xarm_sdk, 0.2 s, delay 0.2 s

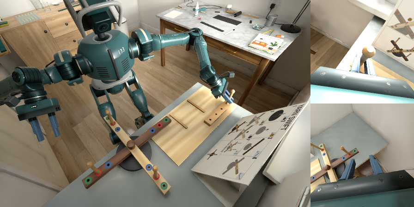R 434 -332 254, 68 -12 -72, -18 -98 -1, 43. L 543 489 65, 63 41 -66, 55 -84 0, 13. Base. Camera 849 -111 716, -58 27 -77, 48 88 -5
right.set_servo_cartesian([434.1, -332.3, 254.5, -179.5, -44.0, -10.9])
right.set_gripper_position(328)
left.set_servo_cartesian([543.0, 488.6, 65.2, -179.9, -48.6, 33.2])
left.set_gripper_position(97)
base.move(0.0, 0.0, 0.0)

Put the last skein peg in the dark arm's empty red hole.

right.set_servo_cartesian([434.1, -332.4, 254.5, -179.5, -44.0, -10.9])
left.set_servo_cartesian([540.6, 474.2, 104.0, -180.1, -48.6, 32.7])
left.set_gripper_position(0)
